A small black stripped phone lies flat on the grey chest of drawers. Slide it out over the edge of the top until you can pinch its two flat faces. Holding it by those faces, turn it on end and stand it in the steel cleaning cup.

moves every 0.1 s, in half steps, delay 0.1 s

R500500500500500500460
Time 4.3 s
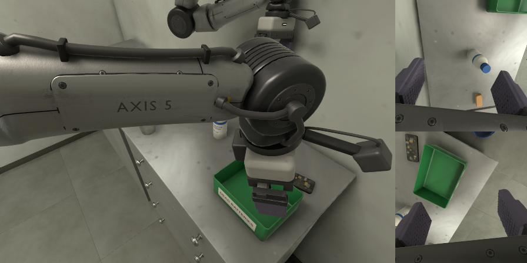C543 R528572298523597507471514405094e439508280 L553572404494596474414482452094e488554454

R509502508498502499460 L496504502
R523504520497506498460 L491508506502500501500
R543510540493510496500 L484516518504500501500
R564516556489516495460 L473524528504502501500
R575520568487518494460 L465526539504502501500
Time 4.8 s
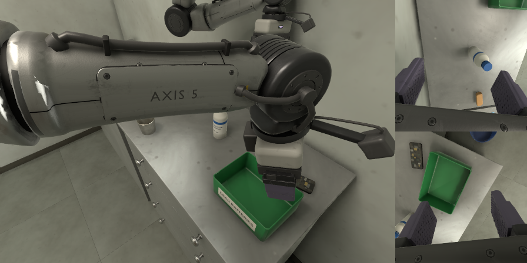C543 R535574304526597502466511407073e444510282 L550575407493597476414482452094e485553455

R579520573487520491460 L462524544507500500500
R580520571487520491465 L461520546507500500500e453468539
R580522571488520490500 L460518548506500502500
R579524573488520490500 L463514550504502501500
R578526570488518490500 L465510546504502501500
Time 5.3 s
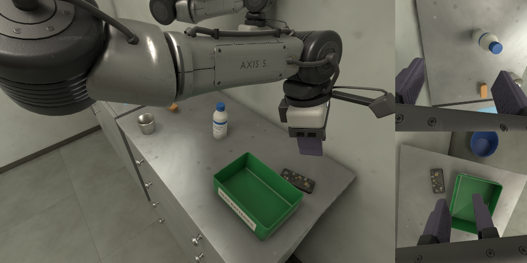C543 R556580324532594485449503414028e465517299 L539581419493598482414485451094e472545464

R577528569488518490500 L472506539
R576532566488518490500 L481504526502500501500
R562532555489516491500 L489502514
R542528539491512492500
R520518518
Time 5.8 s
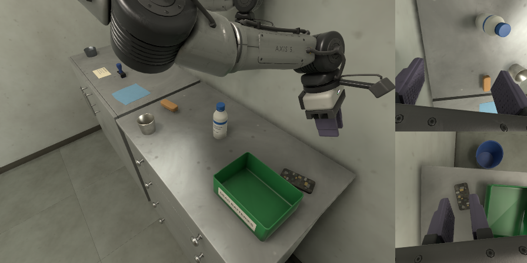C543 R575588341536588470436500423024e485521326 L534582427492598484414485452094e464538470

R507508504
hold
hold
hold
R500504500 L500502500
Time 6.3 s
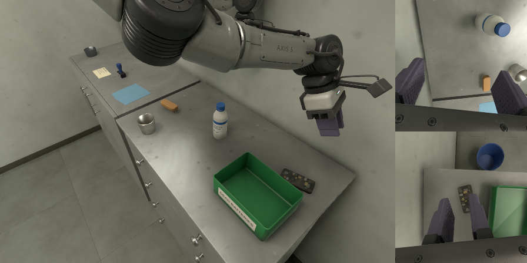C543 R577589342537587468435500424024e487521332 L534582426492598484414485452094e464538470

R500512500e498512499 L500512500e504510505
R500522500e499524497 L500524500e504524505
R500532500e499536497 L500532500e502536504
R500542500e500540500 L500540500e500540500
R500552500e499544504 L502550501e499542497
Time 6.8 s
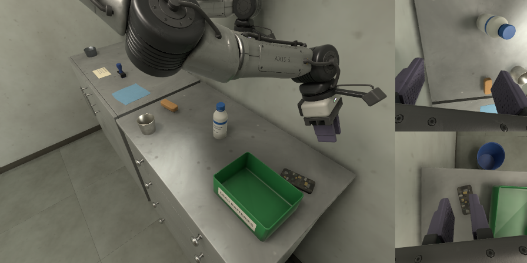C543 R577595342537587468435500424024e487526332 L534588426492598484414485452094e464542470

R500552500e500544507 L500554500e499542497
R500546500e499544502 L500548500e500542500
R500542500e499542497 L500542500e500542500
R500540500e499542497 L500540500e500542500
R500542500e500542500 L500540500e500542500
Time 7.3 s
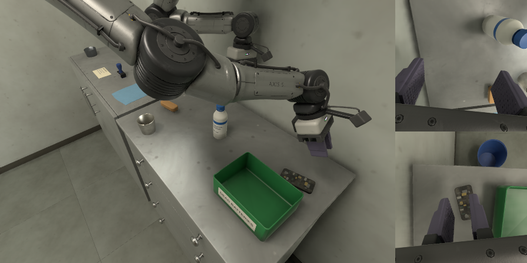C543 R577608342537587468435500424024e487537333 L534601426492598484414485452094e464554470

R500544500e500542500 L500542500e500542500
R500542500e500542500 L500542500e500542500
R500538500e499542497 L500540500e500542500
R500542500e500542500 L500542500e500542500
R500542500e500542500 L500542500e500542500
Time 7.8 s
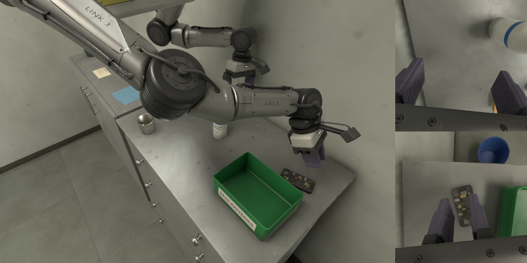C543 R577620342537587468435500424024e487549333 L534613426492598484414485452094e464566470

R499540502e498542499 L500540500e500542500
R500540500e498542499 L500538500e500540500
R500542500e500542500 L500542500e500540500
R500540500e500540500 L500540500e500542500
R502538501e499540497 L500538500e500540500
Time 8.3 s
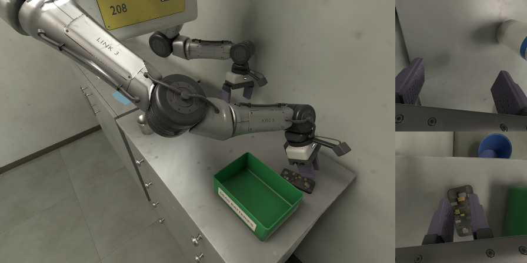C543 R577631342537587468435500424024e487561333 L534624426492598484414485452094e464577470

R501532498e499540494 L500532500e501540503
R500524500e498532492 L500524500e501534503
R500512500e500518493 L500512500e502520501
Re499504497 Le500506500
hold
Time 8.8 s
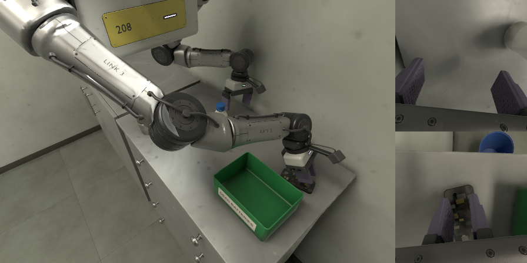C543 R577637342537587468435500424024e487569332 L534630426492598484414485452094e464586470

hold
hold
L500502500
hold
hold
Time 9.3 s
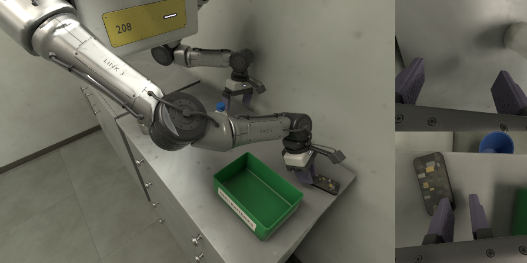C543 R577638342537587468435500424024e487569332 L534630426492598484414485452094e464586470

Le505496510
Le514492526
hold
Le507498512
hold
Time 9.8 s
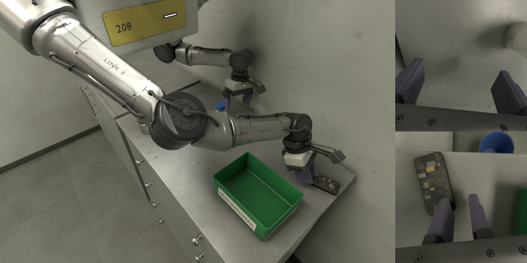C543 R577638342537587468435500424024e487569332 L534630427492598484414485452094e466585474

hold
hold
B504500503
B515500513
B529500525
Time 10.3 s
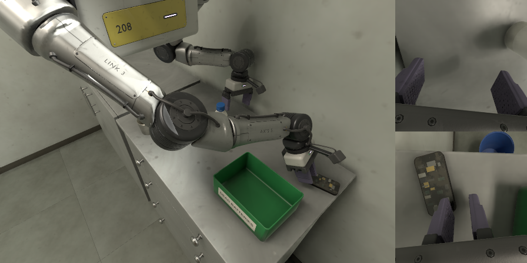C543 R578638343537588469436500423024e488569332 L534630426492598484414485451094e467585474

B539499533
B538498532
B527498523
hold
hold
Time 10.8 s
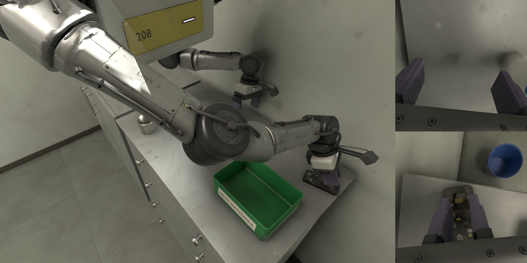C543 R594637340540587472444499417024e505569322 L543630419494598483419485443094e470585461

hold
hold
hold
hold
L499500502
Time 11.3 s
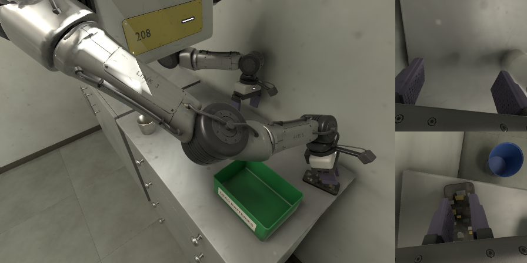C543 R593638341540587472444500417024e505569322 L542630420494598483419485443094e470585461

hold
hold
R503506502498492499500
R506512502498484496500
R508520503499476494500
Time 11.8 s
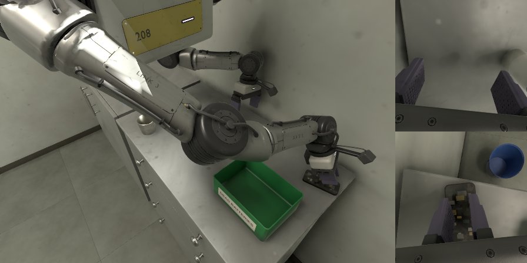C543 R594638341542587473447499415024e505569322 L542630420494598483419485443094e470585461

R508524503497474493500
R505520503498482496500
R501514503
hold
hold
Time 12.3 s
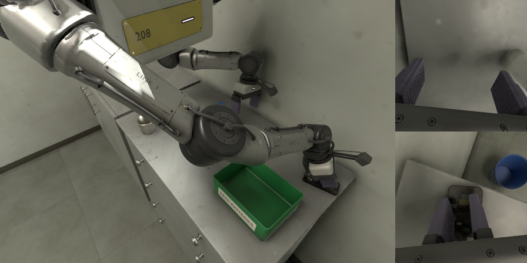C543 R595643342548585479460500408024e504571322 L542630420494598483419485443094e470585461

R498504499
hold
R497504501
R491504511
R478504524500500500500
